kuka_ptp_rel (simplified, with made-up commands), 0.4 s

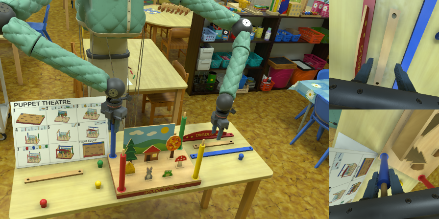R joints 82 38 -113 102 -104 64 -61, 713 -143 198, 0 0 -100, 76 65 0, 23. L joints 60 56 -97 90 71 -59 -52, 711 423 71, 0 -1 -100, 100 -4 0, 50. Torso joints 911. Camera 1790 -392 1006, -77 35 -53, 35 93 11

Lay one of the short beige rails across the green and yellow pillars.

R: PTP_REL {A1 -2.83, A2 0.89, A3 3.88, A4 -0.01, A5 -1.42, A6 2.35, A7 45.63}
R: GRIP(0.0)
